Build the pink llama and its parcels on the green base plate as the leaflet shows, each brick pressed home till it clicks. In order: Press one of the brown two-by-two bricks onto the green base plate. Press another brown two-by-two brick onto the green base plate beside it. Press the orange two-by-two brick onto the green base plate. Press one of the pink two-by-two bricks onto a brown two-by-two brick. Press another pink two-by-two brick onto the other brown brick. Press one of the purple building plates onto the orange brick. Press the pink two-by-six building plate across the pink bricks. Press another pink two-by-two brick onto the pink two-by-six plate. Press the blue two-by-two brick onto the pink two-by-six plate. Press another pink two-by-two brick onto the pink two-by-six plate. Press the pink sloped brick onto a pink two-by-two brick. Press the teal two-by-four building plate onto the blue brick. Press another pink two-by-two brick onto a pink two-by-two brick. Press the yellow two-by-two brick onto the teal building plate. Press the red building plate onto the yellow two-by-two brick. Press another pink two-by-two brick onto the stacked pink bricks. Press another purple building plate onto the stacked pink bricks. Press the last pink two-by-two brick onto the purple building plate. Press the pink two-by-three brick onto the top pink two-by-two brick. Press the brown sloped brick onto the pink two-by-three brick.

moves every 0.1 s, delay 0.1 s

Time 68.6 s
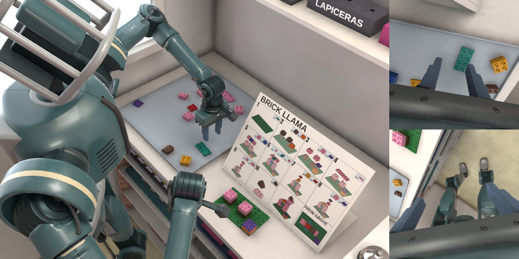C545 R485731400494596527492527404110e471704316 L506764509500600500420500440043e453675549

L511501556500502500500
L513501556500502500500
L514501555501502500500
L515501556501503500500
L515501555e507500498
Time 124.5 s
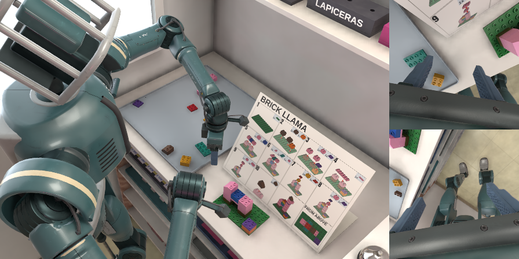C545 R485731400494596527492527404110e471704316 L507759479500600500494500400073e468681540

L491508525500480500500
L491508525500481500500
L491509525500481500500
L491510524500481500500
L491512524500480500500
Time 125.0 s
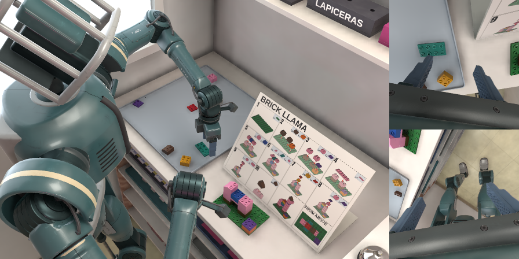C545 R485731400494596527492527404110e471704316 L503763490500600500526500403073e460679545

L492513523501481500500
L493515519501486500500
L495515514500492500500
L497510508
hold
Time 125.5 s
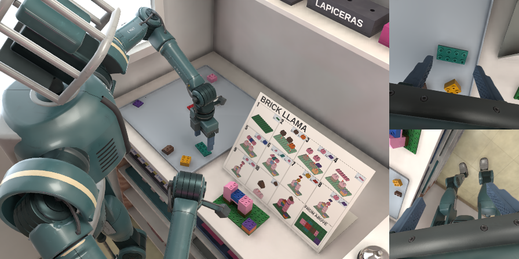C545 R485731400494596527492527404110e471704316 L499771501500600500552500415073e453679548

hold
hold
L500508499
L500516499
L500521500500499500500
L500520500
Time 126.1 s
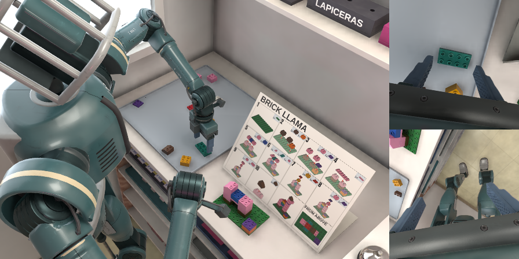C545 R485731400494596527492527404110e471704316 L498774501500600500552500414073e454680548

L500514500e506503497
L500507500
L501502500
hold
hold
